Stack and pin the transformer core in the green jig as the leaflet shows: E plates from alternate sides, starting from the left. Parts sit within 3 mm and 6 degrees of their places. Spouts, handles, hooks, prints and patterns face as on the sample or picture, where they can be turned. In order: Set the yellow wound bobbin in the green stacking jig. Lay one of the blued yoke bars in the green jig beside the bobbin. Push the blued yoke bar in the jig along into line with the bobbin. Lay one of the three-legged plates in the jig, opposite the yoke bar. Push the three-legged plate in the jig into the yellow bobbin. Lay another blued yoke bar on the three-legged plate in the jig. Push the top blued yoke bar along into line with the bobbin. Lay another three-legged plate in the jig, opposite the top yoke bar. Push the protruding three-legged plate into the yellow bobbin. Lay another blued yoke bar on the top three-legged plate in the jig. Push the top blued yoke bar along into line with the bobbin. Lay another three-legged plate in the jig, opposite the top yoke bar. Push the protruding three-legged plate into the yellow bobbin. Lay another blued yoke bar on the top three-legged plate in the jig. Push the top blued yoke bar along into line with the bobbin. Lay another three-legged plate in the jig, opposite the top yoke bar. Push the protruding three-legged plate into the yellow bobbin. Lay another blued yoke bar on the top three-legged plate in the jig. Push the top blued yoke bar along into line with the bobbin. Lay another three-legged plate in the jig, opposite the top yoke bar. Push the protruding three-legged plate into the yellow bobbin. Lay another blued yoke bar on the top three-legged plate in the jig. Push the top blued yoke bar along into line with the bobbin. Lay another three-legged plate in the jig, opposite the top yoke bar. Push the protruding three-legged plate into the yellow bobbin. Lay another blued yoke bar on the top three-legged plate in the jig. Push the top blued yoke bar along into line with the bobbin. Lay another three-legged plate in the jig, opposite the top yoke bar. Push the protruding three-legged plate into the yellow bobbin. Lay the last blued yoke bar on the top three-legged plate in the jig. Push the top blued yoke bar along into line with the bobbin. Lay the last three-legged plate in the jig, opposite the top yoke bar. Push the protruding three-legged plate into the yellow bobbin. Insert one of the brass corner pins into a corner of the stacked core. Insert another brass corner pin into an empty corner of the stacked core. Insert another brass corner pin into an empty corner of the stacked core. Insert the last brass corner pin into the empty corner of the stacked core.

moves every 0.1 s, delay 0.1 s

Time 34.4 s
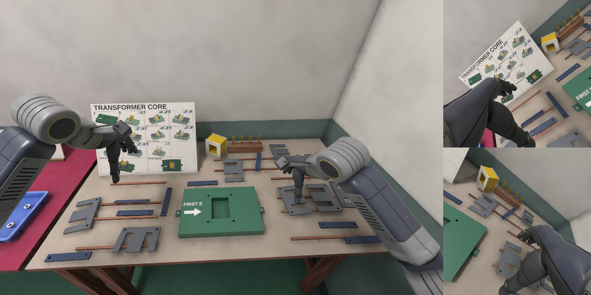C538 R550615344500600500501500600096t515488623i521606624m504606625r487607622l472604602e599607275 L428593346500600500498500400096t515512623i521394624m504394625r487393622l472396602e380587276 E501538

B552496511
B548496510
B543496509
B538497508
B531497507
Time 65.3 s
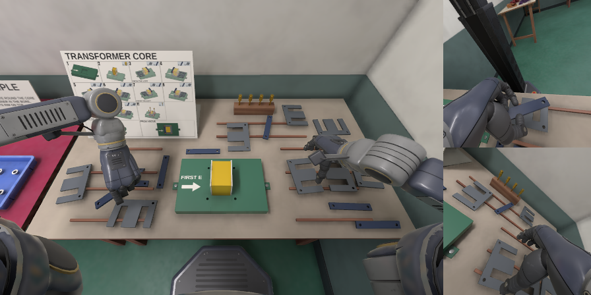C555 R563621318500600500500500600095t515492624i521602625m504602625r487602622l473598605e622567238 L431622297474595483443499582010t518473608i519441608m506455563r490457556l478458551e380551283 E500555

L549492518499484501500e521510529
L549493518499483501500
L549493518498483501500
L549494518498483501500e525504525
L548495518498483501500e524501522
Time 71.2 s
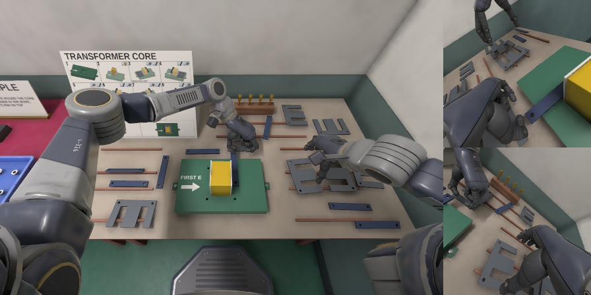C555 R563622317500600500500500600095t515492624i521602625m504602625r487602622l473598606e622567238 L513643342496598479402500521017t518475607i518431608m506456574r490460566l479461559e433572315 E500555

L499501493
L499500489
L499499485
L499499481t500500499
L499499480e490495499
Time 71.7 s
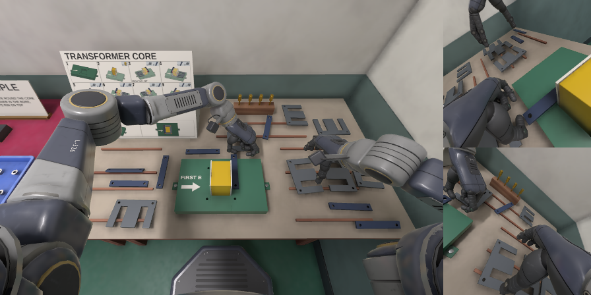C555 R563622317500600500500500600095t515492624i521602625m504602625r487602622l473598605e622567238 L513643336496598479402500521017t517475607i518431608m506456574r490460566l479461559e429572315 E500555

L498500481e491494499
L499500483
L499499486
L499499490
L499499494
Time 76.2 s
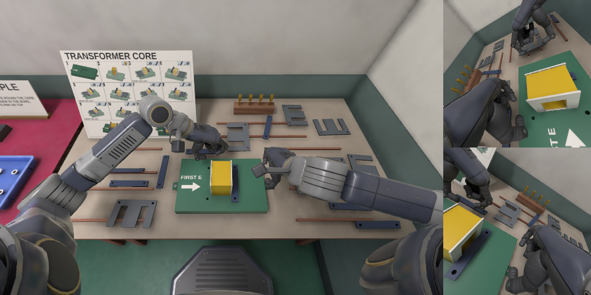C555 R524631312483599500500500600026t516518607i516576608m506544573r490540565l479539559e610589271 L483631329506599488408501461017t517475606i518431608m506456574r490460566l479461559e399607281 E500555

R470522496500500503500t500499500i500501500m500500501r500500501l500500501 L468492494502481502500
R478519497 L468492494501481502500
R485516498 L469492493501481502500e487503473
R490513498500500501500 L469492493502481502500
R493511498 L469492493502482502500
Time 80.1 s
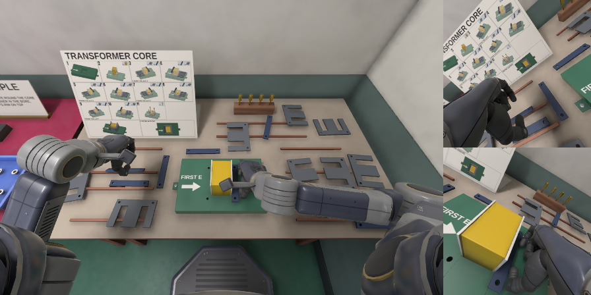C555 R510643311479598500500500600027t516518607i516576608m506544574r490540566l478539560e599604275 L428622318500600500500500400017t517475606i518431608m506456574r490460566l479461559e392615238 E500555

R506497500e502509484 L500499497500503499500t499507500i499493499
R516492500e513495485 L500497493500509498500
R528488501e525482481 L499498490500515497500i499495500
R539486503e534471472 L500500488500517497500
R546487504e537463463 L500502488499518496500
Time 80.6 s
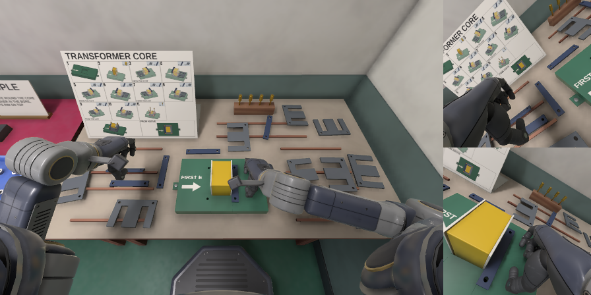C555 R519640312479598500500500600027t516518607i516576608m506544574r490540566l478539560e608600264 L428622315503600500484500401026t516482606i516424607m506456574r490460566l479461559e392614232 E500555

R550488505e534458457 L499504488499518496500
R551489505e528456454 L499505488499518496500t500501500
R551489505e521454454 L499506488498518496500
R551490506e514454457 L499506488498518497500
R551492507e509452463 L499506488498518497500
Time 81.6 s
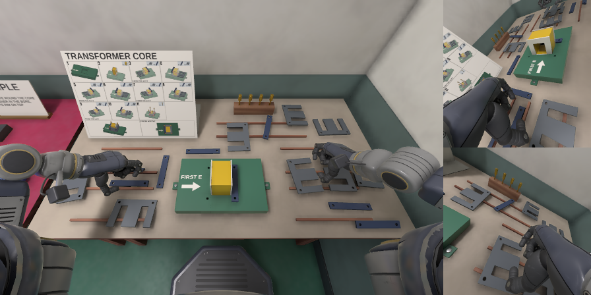C555 R574630319480598500501500600027t516518607i516576608m506544574r490540566l478539560e621550229 L428628303512598487425500434027t516483606i516424608m506456574r490460566l479461559e389610227 E500555

R544497506 L500508489496518498500
R535500504 L500508488496518498500
R527504502 L500508488497518498500
R517504501500500500500 L500508488497518499500
L500509488496518499500e491491511
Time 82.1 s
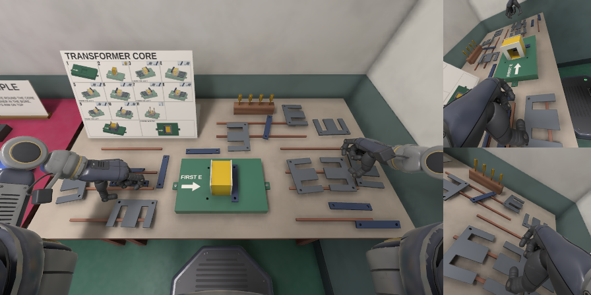C555 R594630322479598500501500600027t516518607i516576608m506544574r490540566l478539560e620553224 L428632297510597477407500463027t516483606i516424608m506456574r490460566l479461559e386608232 E500555

L500510489496518499500e484482511
L499510489496518499500e480475511
L500511489496517499500e484479512
L501513490497515500500e490486512
L500511492498511500500e494491509
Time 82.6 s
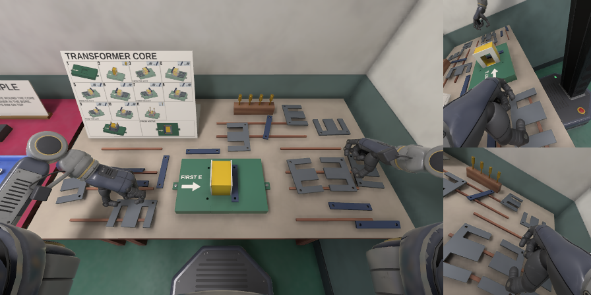C555 R595631322479598500501500600027t516518607i516576608m506544574r490540566l478539560e620553224 L428638291502595468400500496027t516483606i516424608m506456574r490460566l479460559e379599238 E500555

Le497495504
hold
hold
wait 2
L500501500
hold
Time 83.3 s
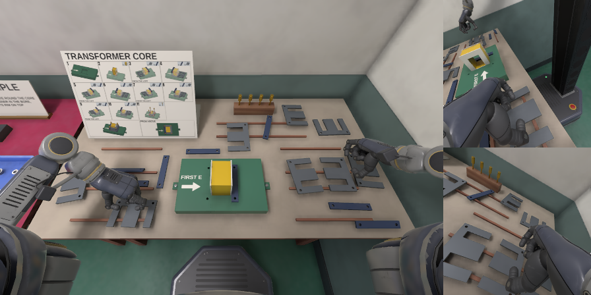C555 R595631322479598500501500600027t516518607i516576608m506544574r490540566l478539560e620553224 L428641289499594466400500503027t516483606i516424608m506456574r490460566l479460559e378597239 E500555

hold
hold
L500508499
L500516499
L500518499
L500515499
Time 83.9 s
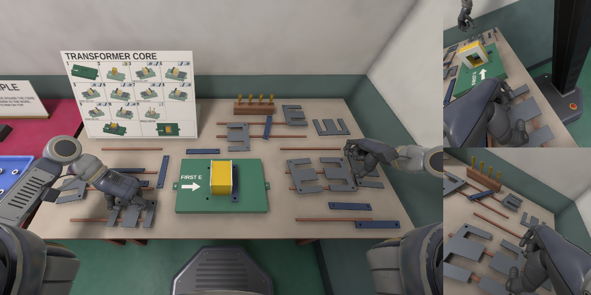C555 R595631322479598500501500600027t516518607i516576608m506544574r490540566l478539560e620553224 L428645289499594466400500503027t516483606i516424608m506456574r490460566l479460559e379600239 E500555

L500509499
hold
hold
hold
Lt500495500i500505500
hold
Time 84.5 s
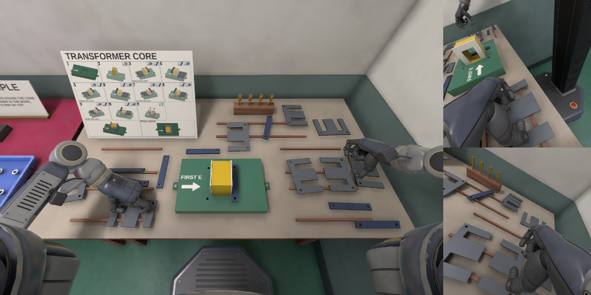C555 R595631322479598500501500600027t516518607i516576608m506544574r490540566l478539560e620553224 L428649289499594466400500503026t516482606i516425608m506456574r490460566l479460559e380601238 E500555

Li501505500
Lt500501500i500501500
Lt500496499i501506498m500500499r500500499l500500499
R499499499 Lt501490497i502511495m500500497r500500497l500500497
Lt501486496i502515494
Lm500500497r500500497l501499497
Lt501485496i503516494m500500497r500500497
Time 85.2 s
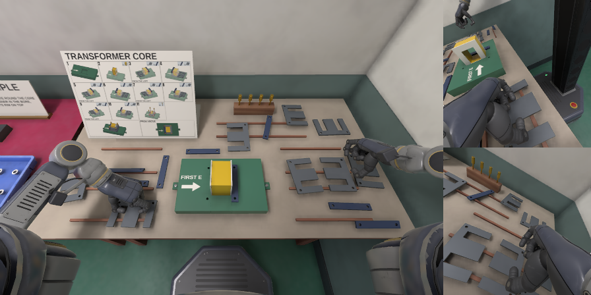C555 R595631322479598500501500600027t516518607i516576608m506544574r490540566l478539560e620553224 L428648289499594466400500503023t516480607i516427608m506456571r490460563l479460556e380600238 E500555

Lm500500497l501499498
Lt501485495m500500497r500500497l500500498
hold
Lm500500497r500499497l500500498
hold
Lm500500497r500499498l500499498
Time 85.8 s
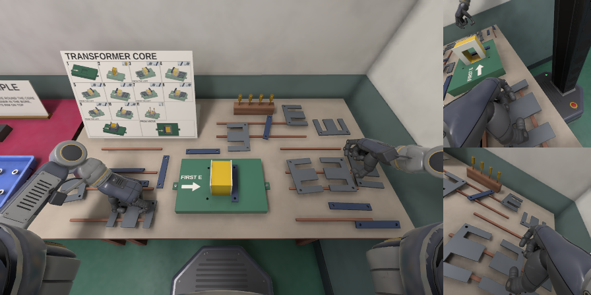C555 R595631322479598500501500600027t516518607i516576608m506544574r490540566l478539560e620553224 L428648289499594466400500503023t517480607i517428608m507456565r490459558l479459552e380600238 E500555

L500499499
L500497499
L500494499m500499499r499499499
L500490499
L500488499
L500487500
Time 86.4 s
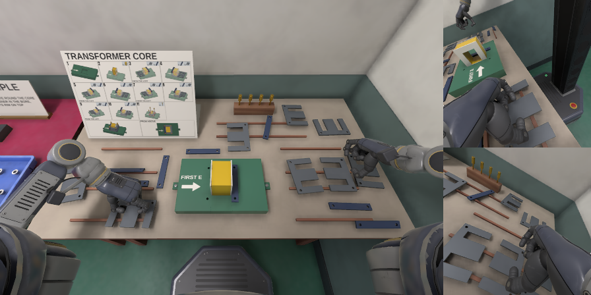C555 R595631322479598500501500600027t516518607i516576608m506544574r490540566l478539560e620553224 L428646289499594466400500503023t517480607i517428609m507455563r490458556l478458551e379600238 E500555

L500489500
L500492499
L500495499
hold
hold
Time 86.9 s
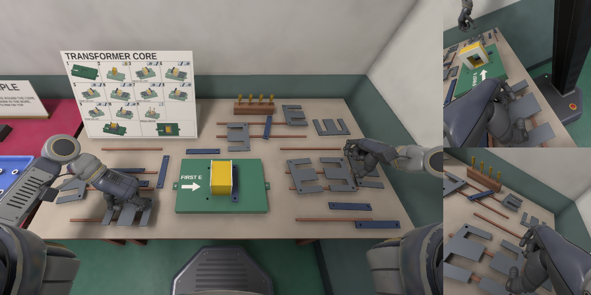C555 R595631322479598500501500600027t516518607i516576608m506544574r490540566l478539560e620553224 L428642289499594466400500503023t517480607i517428609m507455563r490458556l478458551e379599239 E500555

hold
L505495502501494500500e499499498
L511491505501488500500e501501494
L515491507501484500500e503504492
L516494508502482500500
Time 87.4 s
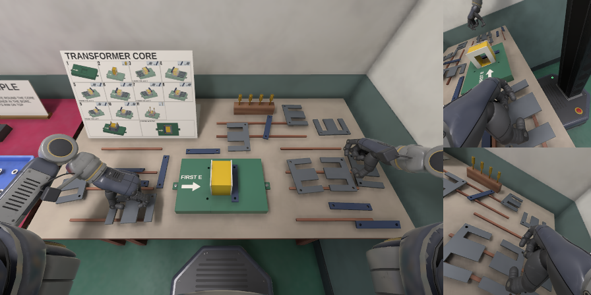C555 R595630322479598500501500600027t516518607i516576608m506544574r490540566l478539560e620553224 L432639291504595468401500488023t517480607i517428609m507455563r490458556l478458551e379599236 E500555

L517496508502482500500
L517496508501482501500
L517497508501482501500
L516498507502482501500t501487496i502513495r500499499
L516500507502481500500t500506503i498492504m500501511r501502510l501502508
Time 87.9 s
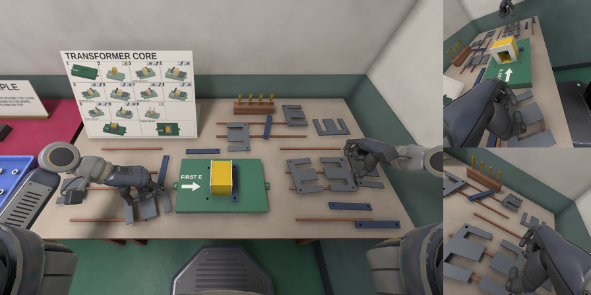C555 R595630322479598500501500600027t516518607i516576608m506544574r490540566l478539560e620553224 L442638296513595473411499455001t517465602i519443602m507455563r490458556l478458551e383604231 E500555

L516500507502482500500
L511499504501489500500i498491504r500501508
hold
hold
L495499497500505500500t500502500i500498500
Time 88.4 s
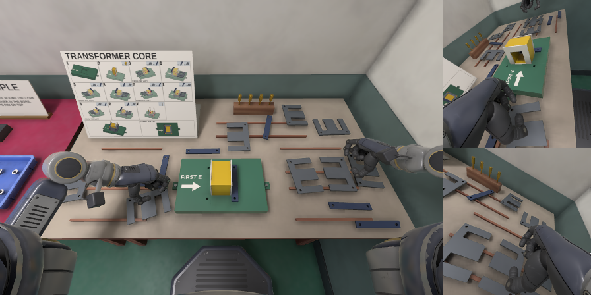C555 R595630322479598500501500600027t516518607i516576608m506544574r490540566l478539560e620553224 L446638299517596477420500440014t517474606i517433608m507456574r490460566l479460559e386607228 E500555

L490499495500511501500t499509501i499491500
L486502495500514501500t498509501
L485505495500515501500
L487506494500514502500t500502500
L489507495500512502500
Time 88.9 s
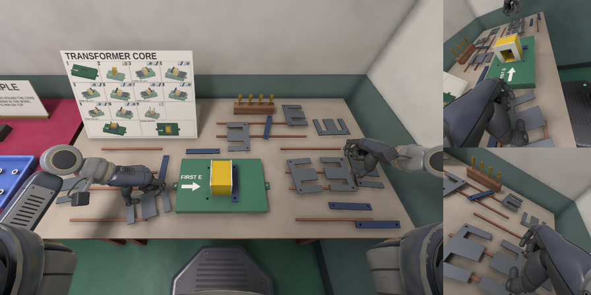C555 R595630322479598500501500600027t516518607i516576608m506544574r490540566l478539560e620553224 L440639296509596474408498461027t516483607i516424608m507456574r490460566l479460559e383604232 E500555

L493504496500507501500
L497501498
hold
hold
L501510500500501500500
L501519500
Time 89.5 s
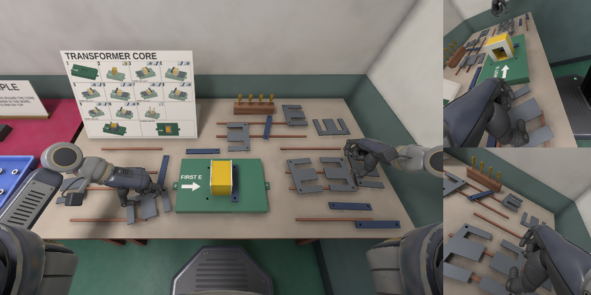C555 R595630322479598500501500600027t516518607i516576608m506544574r490540566l478539560e620553224 L438641296506596473406497467027t517483607i516424608m507456574r490460566l479460559e382603233 E500555

L500520499
L499516499
L500510499
hold
Lt499500500
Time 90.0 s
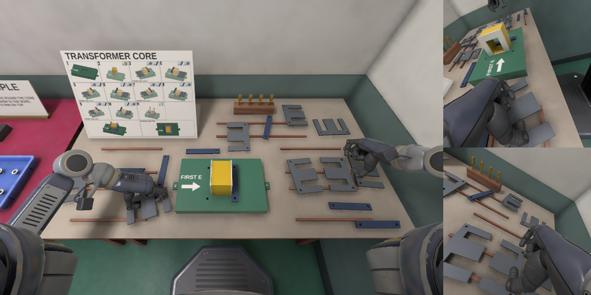C555 R595630322479598500501500600027t516518607i516576608m506544574r490540566l478539560e620553224 L438649296506596473405497468028t517483607i516424608m507456574r490460566l479460559e384606232 E500555

hold
hold
L499499499
hold
L500499499
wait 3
Lt501494500i500505500
hold
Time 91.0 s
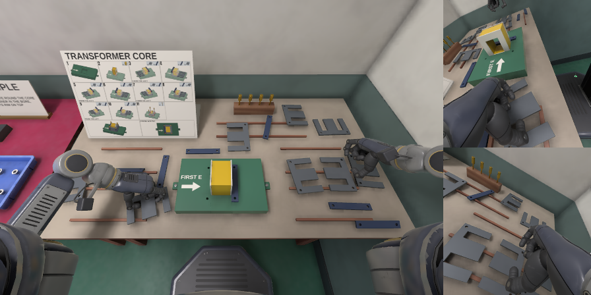C555 R595630322479598500501500600027t516518607i516576608m506544574r490540566l478539560e620553224 L438649296506596473405497468027t516482607i516424608m507456574r490460566l479460559e384606232 E500555

Li501505500
Lt500500499i500503499
Lt500494498i501508497m500500498r500500498l500500498
Lt501488496i502513495m500500497r500500497
Lt501486496i502514495m500500497r500500497l501500497
Lt501485495i502515494m500500497r500500497
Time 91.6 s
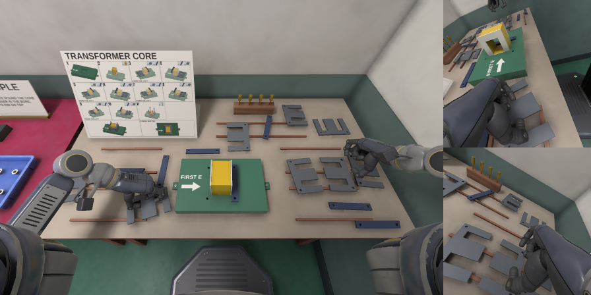C555 R595630322479598500501500600027t516518607i516576608m506544574r490540566l478539560e620553224 L438649296506596473405497468023t516480607i517427608m507456572r490460564l479460558e384606232 E500555

Lt501484495m500500497r500500497l501499498
Lm500500497r500500497l500500498
Lm500500497r500500497l500500498
hold
Lm500500497r500499497l500499498
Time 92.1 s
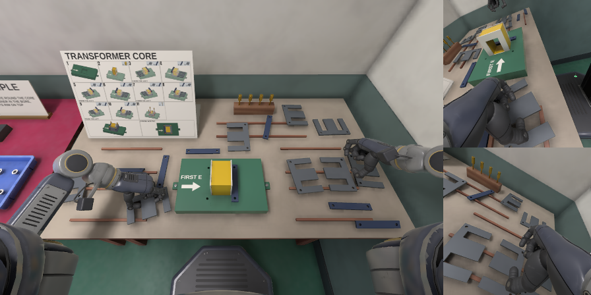C555 R595630322479598500501500600027t516518607i516576608m506544574r490540566l478539560e620553224 L438649296506596473405497468023t516480607i517427608m507456567r490460559l479460554e384606232 E500555

L500499499
L500497499i503515494m500500497l500499498
L499494499
L499490500m500499498r499499499l500499499
L500488500
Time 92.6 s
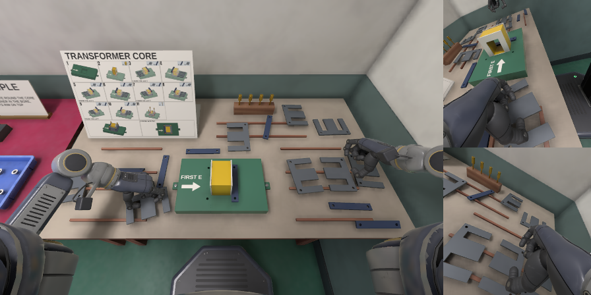C555 R595630322479598500501500600027t516518607i516576608m506544574r490540566l478539560e620553224 L438647296506596473405497468023t516480607i517428608m507456563r490459557l478459551e384605232 E500555

L501487499e495494503
L500489499r500498499
L500492500
L500495499
hold
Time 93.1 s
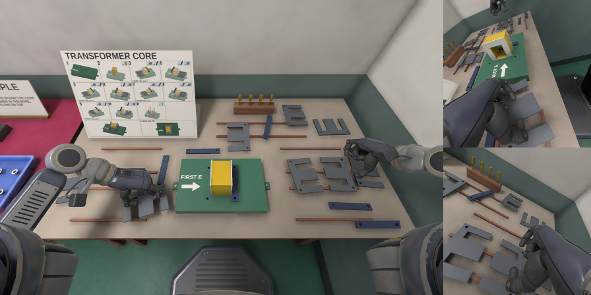C555 R595630322479598500501500600027t516518607i516576608m506544574r490540566l478539560e620552224 L438643296506596473405497468024t516480607i517428608m507455562r490457556l478458551e382603233 E500555

hold
hold
L504490501500495499500
L508482504500491499500
L512483505500487500500
L514489507501484501500
